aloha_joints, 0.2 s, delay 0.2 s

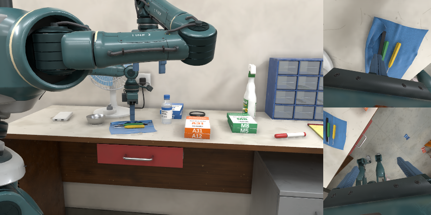R joints 92 43 -63 114 -76 115 -105, 380 -172 395, 0 0 -100, 0 -100 0, 110. L joints 75 21 -84 65 78 -85 7, 564 128 143, -1 -1 -100, -61 -79 1, 0. Torso joints 374. Base. Camera -247 -827 469, 71 67 -22, 69 -72 1
[1.316, 0.371, -1.470, 1.143, 1.360, -1.480, 0.115, 0.00, 1.608, 0.749, -1.105, 1.990, -1.331, 2.004, -1.841, 1.00, 0.374, 0.000, 0.000, 0.000]

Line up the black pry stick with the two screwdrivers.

[1.299, 0.370, -1.473, 1.133, 1.349, -1.461, 0.108, 0.04, 1.607, 0.749, -1.106, 1.991, -1.331, 2.003, -1.841, 1.00, 0.374, 0.000, 0.000, 0.000]
